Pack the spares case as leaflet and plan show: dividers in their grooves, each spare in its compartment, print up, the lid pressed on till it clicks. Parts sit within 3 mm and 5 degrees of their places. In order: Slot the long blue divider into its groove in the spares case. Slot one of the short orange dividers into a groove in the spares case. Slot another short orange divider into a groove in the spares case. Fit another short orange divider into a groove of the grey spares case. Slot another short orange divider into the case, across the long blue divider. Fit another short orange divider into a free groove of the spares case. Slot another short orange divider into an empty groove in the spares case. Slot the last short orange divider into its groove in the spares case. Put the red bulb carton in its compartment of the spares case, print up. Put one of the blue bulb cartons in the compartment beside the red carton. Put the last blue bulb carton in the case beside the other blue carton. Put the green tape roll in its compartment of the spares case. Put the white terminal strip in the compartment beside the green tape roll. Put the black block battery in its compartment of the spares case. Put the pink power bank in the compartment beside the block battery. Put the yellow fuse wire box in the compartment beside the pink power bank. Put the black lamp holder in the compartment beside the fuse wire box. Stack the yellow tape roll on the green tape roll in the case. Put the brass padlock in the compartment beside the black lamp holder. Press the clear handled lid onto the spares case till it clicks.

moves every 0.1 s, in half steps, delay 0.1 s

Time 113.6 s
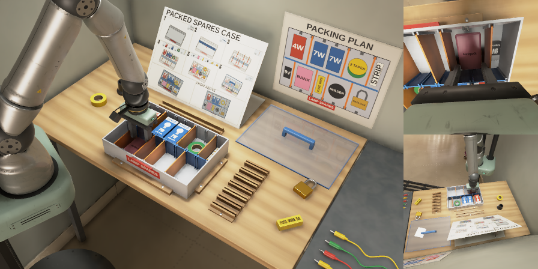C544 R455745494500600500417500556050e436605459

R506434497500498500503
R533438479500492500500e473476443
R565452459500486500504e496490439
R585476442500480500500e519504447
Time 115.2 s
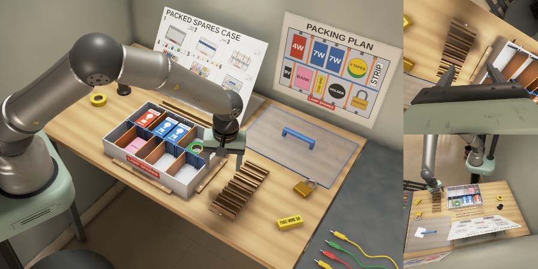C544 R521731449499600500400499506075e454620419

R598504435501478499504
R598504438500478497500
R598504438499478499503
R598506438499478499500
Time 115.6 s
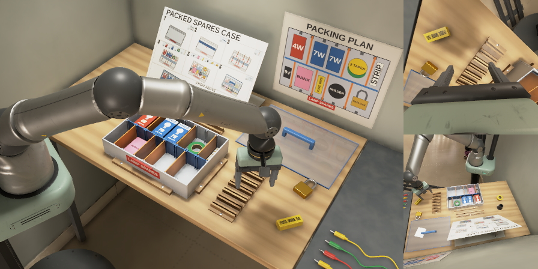C544 R546732433500600500401500486086e467640412

R594512439499480499500
R573532453500484497500
R548554471501488499500
R523554486
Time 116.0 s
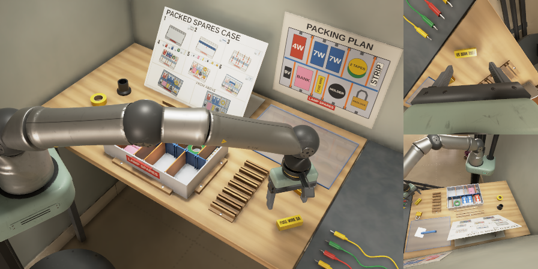C544 R563737421500600500404500473086e476661415

R508540497
R501518501499500499500
hold
hold
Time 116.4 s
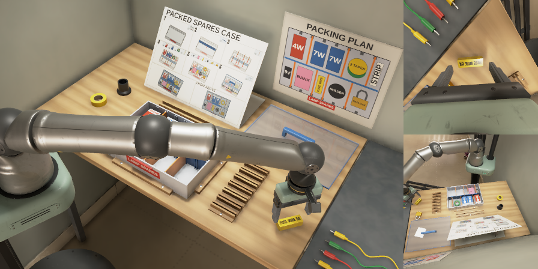C544 R565744420500600500404500471086e477666415

R500500500
R500504500
R500520500
R500536500
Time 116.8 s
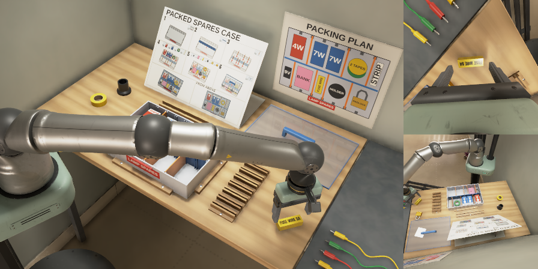C544 R565744420500600500404500471086e477665415

R500542500
R500536500500502500493
R500522500
R500510500499500499460
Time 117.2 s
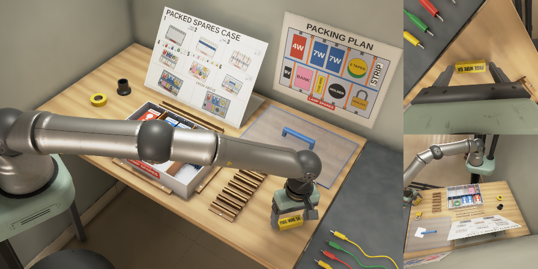C544 R565753420500600500404500472079e478671416

R500502500499500499460
R500502500500500500490
R500502500500500500490
R500498500500500500490
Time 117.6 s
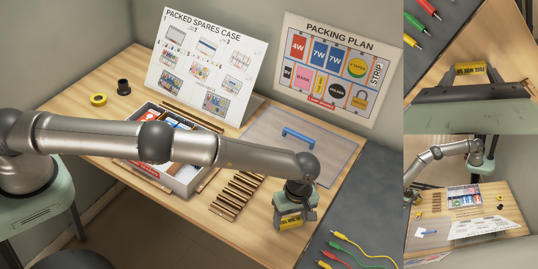C544 R565753420500600500404500472069e478670416

R500486500
R500470500
R500450500
R496436502
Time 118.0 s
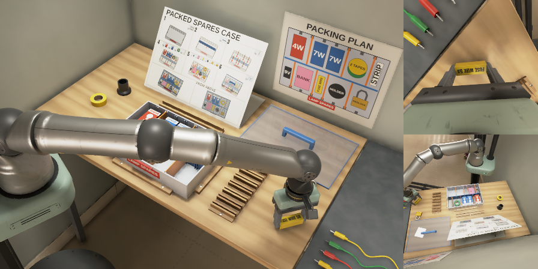C544 R565749420500600500404500472069e477666416

R477422514500496500500e478428480
R449420529500490500500
R421446545500484500500
R401482558501480501500
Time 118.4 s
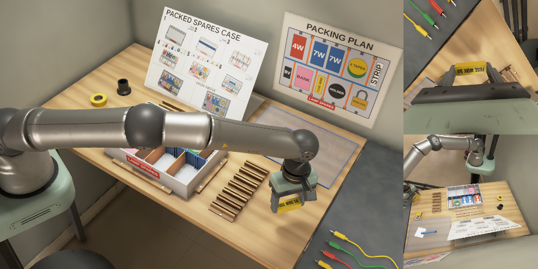C544 R557733424501600499406501467069e470646411

R392500561501480501500
R391500560501480501500
R391500563500478503500
R391502563500478503500e458444505
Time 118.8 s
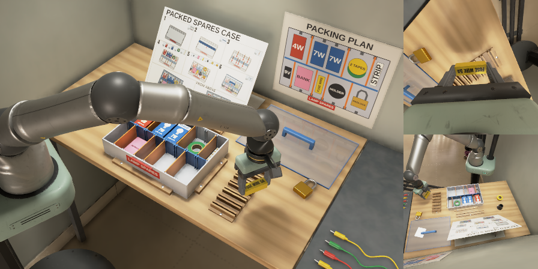C544 R537732436501600500411501455069e461631409

R394502563501480501500
R394502563501480501500
R392500564501478501500
R392500561500478500500
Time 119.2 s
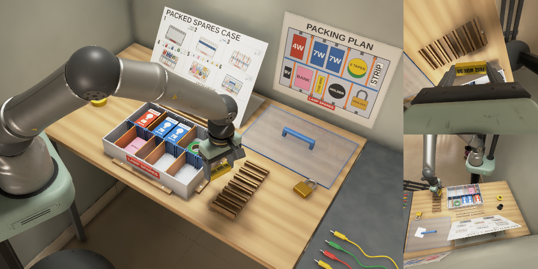C544 R513733450500600500419500441069e452619412

R394500560500478500500
R392502564500478503500
R394502563500480503500
R395500561501480501500e472472534
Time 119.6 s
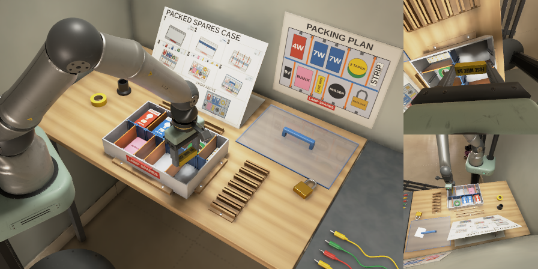C544 R486733466500600500432500427069e442608422

R402502557500482500500e476478532
R416506548500484500500e485484535
R442514534501488501500e497494530
R468518520501492501500e508504521
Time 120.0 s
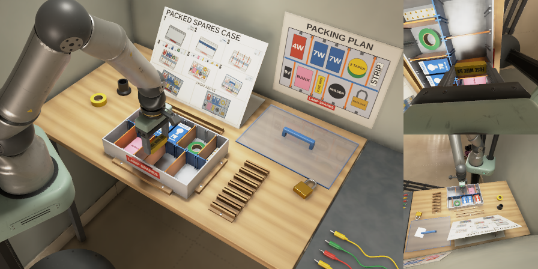C544 R468733476501600500441500419069e438604428

R486514509e507506510
hold
hold
hold
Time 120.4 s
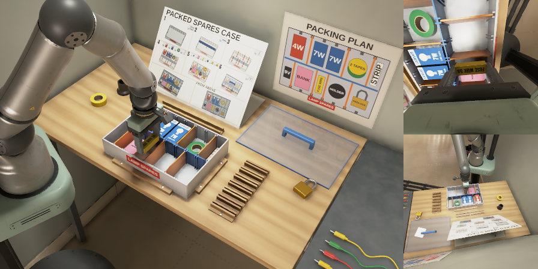C544 R463736479500600500444500417069e439604431

R500520500
R500540500
R501556501
R500562500
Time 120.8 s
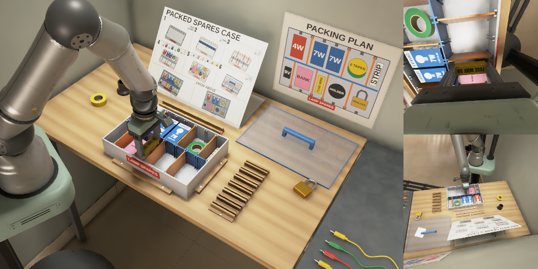C544 R463741479500600500444500417069e442607433

R500554500
R500538500
R500518500
hold
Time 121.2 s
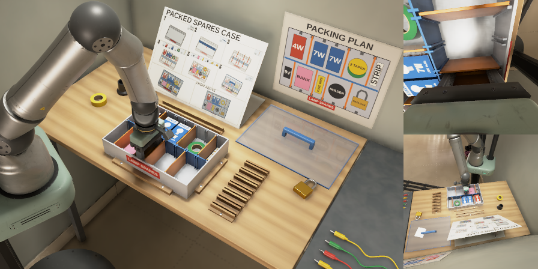C544 R463752479500600500444500417069e450613440

hold
R501502499500500500510
R501502499500500500504
hold
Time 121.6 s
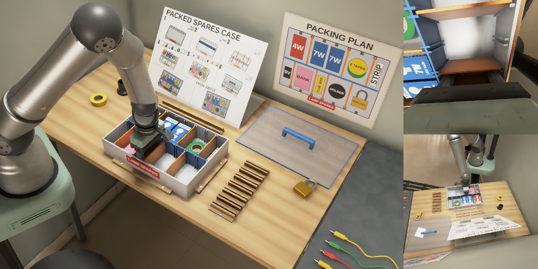C544 R464753479500600500444500417077e450613440

R500500500
R500486500
R500466500
R500438500
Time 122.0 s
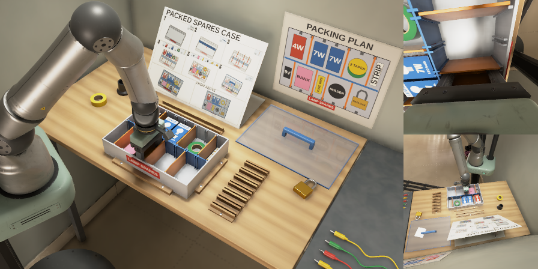C544 R464751479500600500444500417073e450613439

R500408500
R491406522500500500497
R477430560500500500497
R465462595
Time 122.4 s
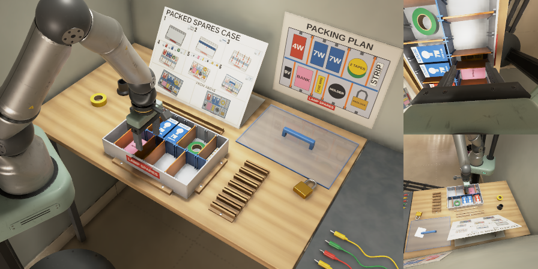C544 R461731485501600500444500417070e436602434

R458488611e517512559
R456502617499500501496
R456506617
R454506618
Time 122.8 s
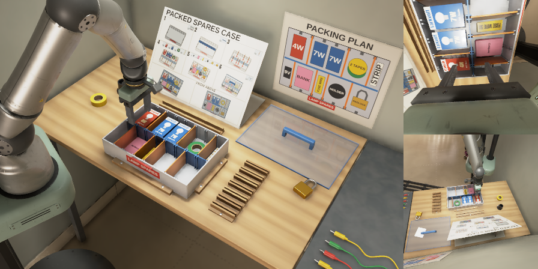C544 R453730507500600499444499417066e439604444

R456506617
R457506615503500500495
R456504617
R456504617
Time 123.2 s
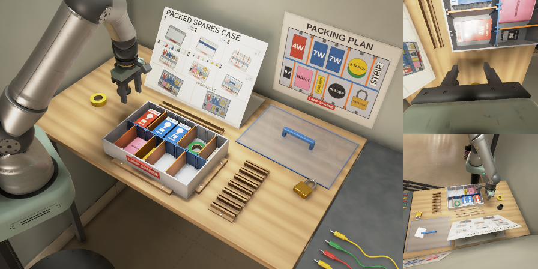C544 R443731533500600500444500417061e442611463

R456506617e501546585
R457508609500500500495e496548581
R460512599e489548577
R471520576e490540561
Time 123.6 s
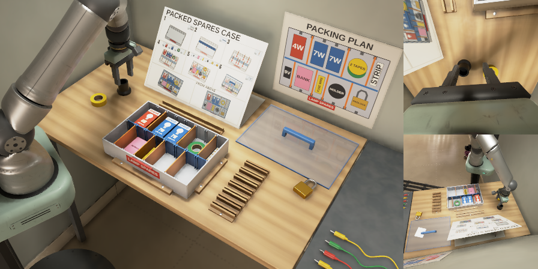C544 R433733560500600499444499417056e441624486

R485528543e496530540
R495524517e501518520
R499512504e500506506
hold
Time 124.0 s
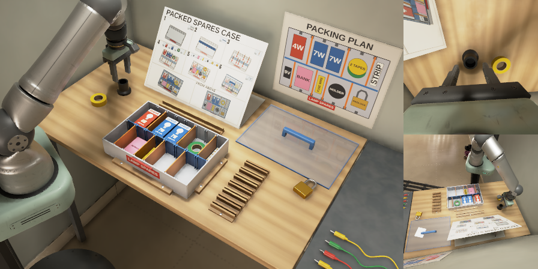C544 R431738566500600499444499417056e441628492

hold
hold
R500520500
R500542500
R500548500
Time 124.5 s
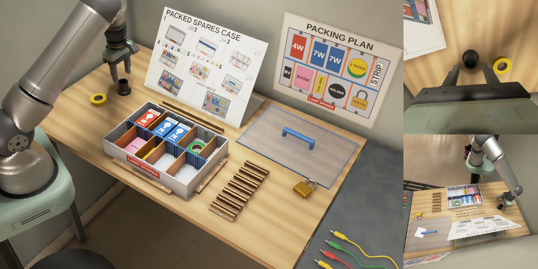C544 R431739566500600500444500417056e441629493

R500540500500500500491
R500524500
R500510500501500499460
R500502500501500499460
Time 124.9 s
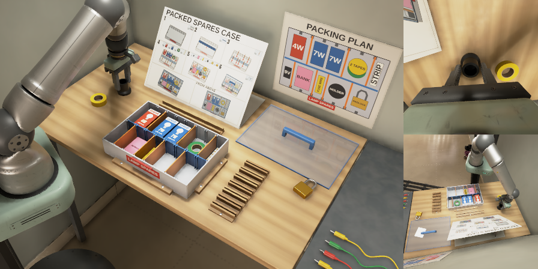C544 R431748566500600500444499417047e442633496

R500502500500500500490
R500502500500500500490
R500498500500500500490
R500488500
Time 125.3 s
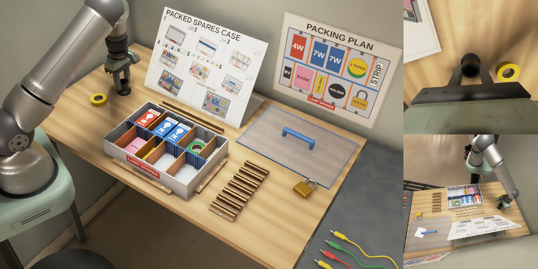C544 R431748566500600500444500417038e442633496

R500470500
R501450499
R503434494
R513422474e501454452
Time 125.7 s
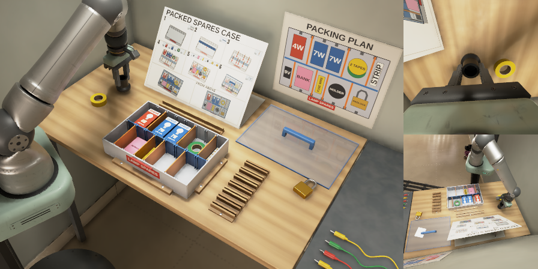C544 R431742566500600500444500417038e441630493

R526420445e505444429
R542450416e508446418
R549484396e510456415
R555500387
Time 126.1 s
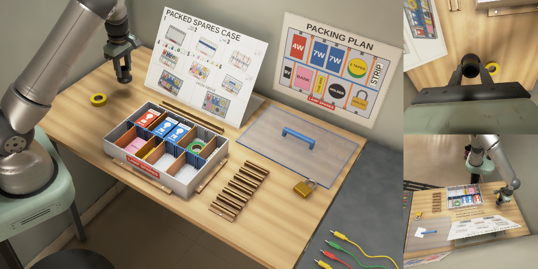C544 R436727555500600500444501417038e441618479

R553500386
R553500386
R556500386
R556500386
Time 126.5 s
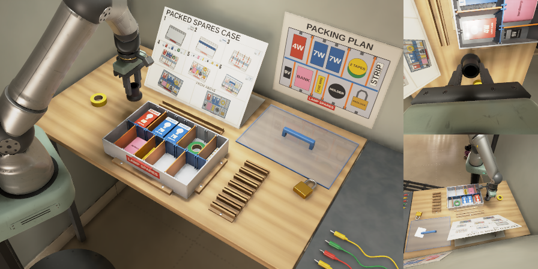C544 R449727526500600500444500417038e441608456

R555502387
R553502386e494484421
R555500387e492488422
R555500387e487490428
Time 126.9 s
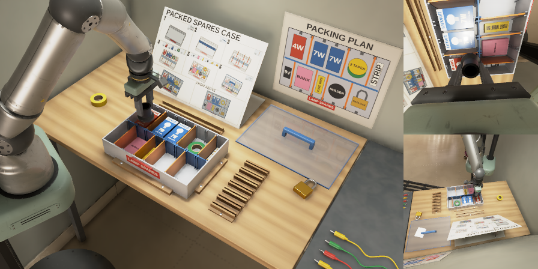C544 R460727504500600500444500417038e440605443

R552500390e484494431
R549504396
R544506407
R531514436
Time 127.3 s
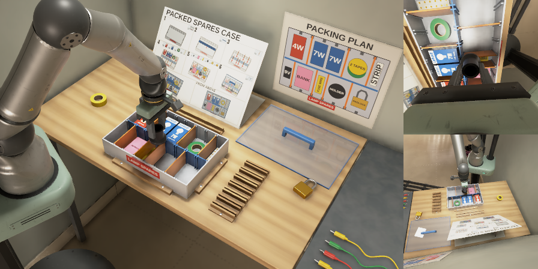C544 R473728477500600500444500417038e437604424

R517520467
R507514487
hold
hold
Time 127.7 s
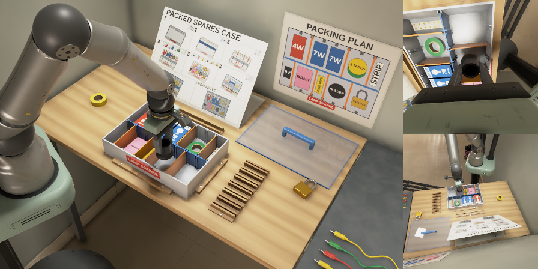C544 R476731470500600500444500417038e438605422

hold
R501518501
R501540501
R500556503
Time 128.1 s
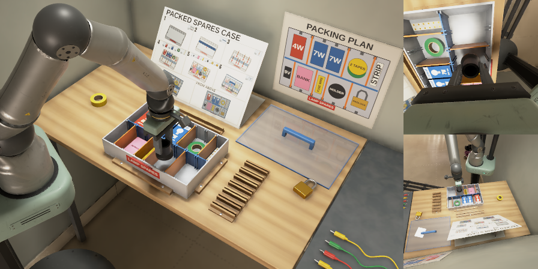C544 R476734470500600500444500417038e441607423

R499562501
R500554500
R500538500
R500518500
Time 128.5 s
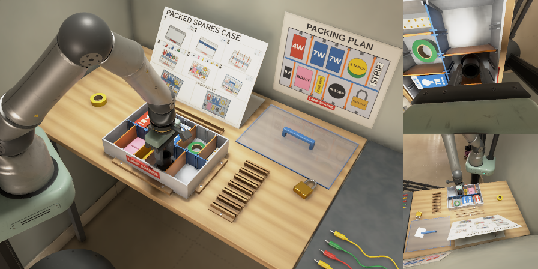C544 R476745471500600500444500417038e448612426

R500504500
hold
hold
R500502500500500500510
R500502500500500500507
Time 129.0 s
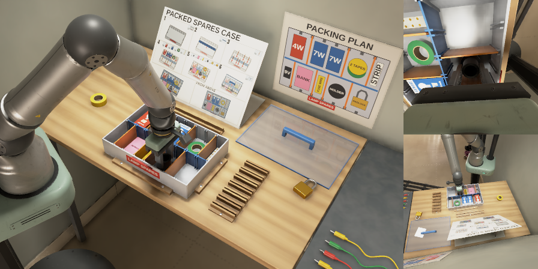C544 R476747471500600500444500417039e450613427

hold
hold
R500490500
R500476500
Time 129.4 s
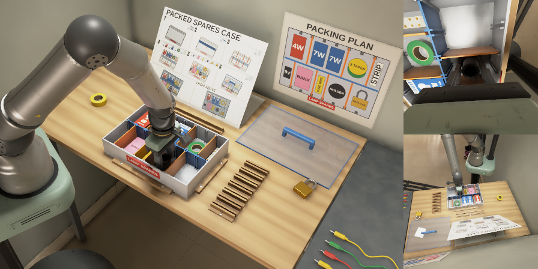C544 R476747471500600500444500417045e450613428

R500456500
R500436500
R484430518500500500503
R457442550
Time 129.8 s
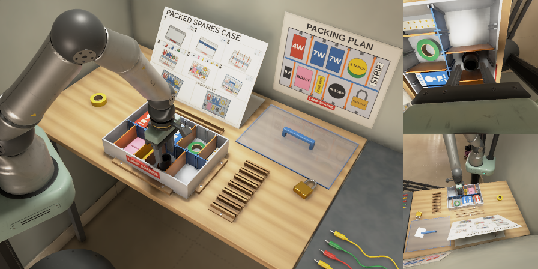C544 R476738471500600500444500417045e443608425

R436464579500500500508e472476539
R423488593
R421502595500500500504
R418506598
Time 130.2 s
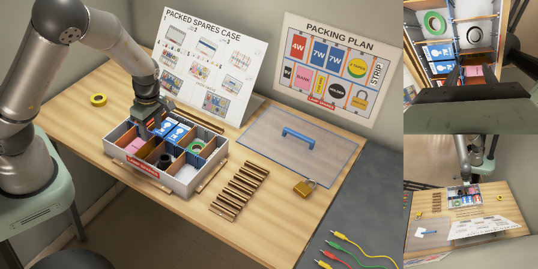C544 R463729486501600500444500417053e436602433

R418506598501500501504
R419506597
R419504597501500501505
R416504597500500500500
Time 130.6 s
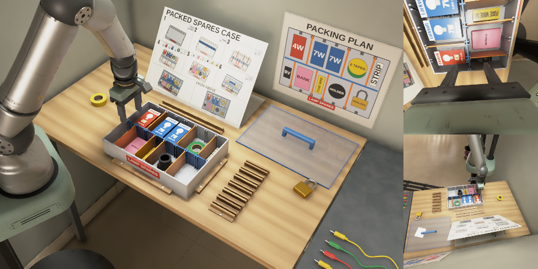C544 R445731508500600500444500417061e436603449

R419506597500500500504e499522578
R419506597
R419504597501500501504
R418504598
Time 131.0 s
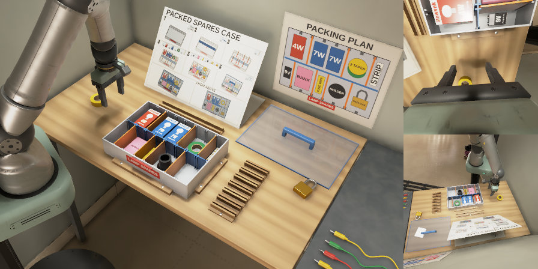C544 R427732529500600500444500417070e435608467

R429520587
R445546566500500500500
R465556541
R484550518
